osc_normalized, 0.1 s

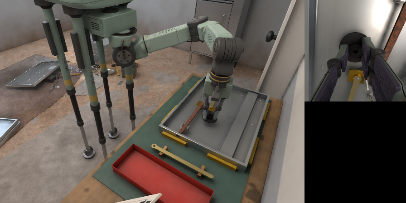R 719 -60 872, 0 0 -100, -95 -31 0, 21. Base. Camera 882 -623 1346, -48 63 -61, 79 62 1

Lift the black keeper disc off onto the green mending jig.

[-0.002, 0.002, -0.026, 0.000, 0.000, 0.000, 0.99, 0.000, 0.000, 0.000]
